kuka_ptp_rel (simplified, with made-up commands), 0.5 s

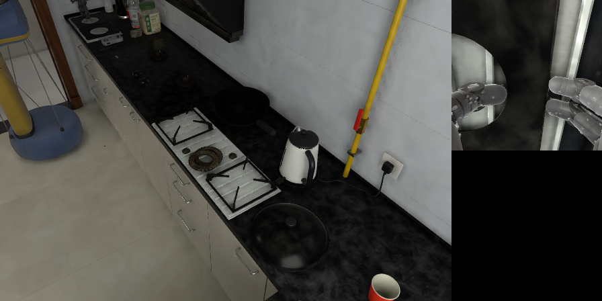R joints 101 -13 -111 92 -65 9 98, 592 329 13, 1 3 -100, -12 99 3, 49, tips 0 -35 159, 15 35 161, -15 36 161. Torso joints 663. Base. Camera 292 -2694 1114, 34 65 -68, 89 -47 -1

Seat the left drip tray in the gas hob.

PTP_REL {A1 -0.01, A2 0.04, A3 -0.01, A4 -0.04, A5 0.01, A6 0.03, A7 -0.08}
GRIP(43.1)
SET_thumb({thumb_x 0.0, thumb_y 5.1, thumb_z -0.7})
SET_index({index_x 0.0, index_y -5.3, index_z -1.1})
SET_middle({middle_x 0.0, middle_y -5.1, middle_z -0.9})
